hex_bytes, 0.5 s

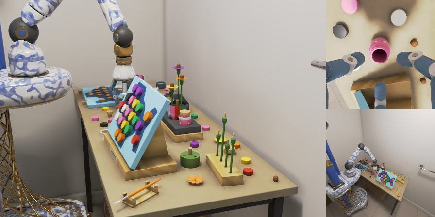R -151 425 1436, -1 100 1, 91 1 -40, 50, tips 0 -33 147, 28 16 147, -29 16 146. Base. Camera 535, 0 30 95, 100 1 0

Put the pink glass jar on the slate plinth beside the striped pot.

7CE8068F8800800800A5E800800800800800800800800800800800800
